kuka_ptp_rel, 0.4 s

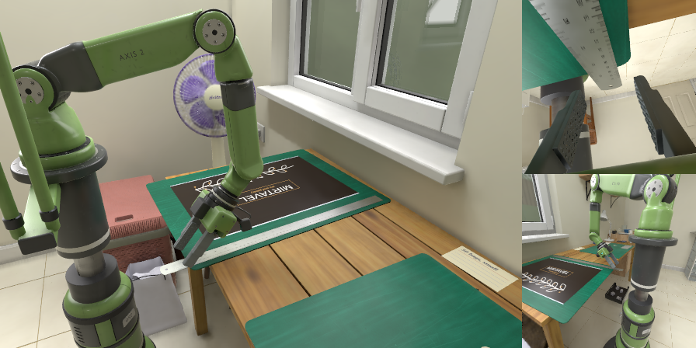R joints 20 70 106 -36 54 -17, 189 -137 27, -66 -4 -75, 5 -100 0, 54. Camera 83 -745 516, 39 81 -44, 90 -43 0

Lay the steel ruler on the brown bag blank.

PTP_REL {A1 1.23, A2 3.21, A3 1.65, A4 -1.58, A5 -5.37, A6 4.20}
GRIP(49.3)
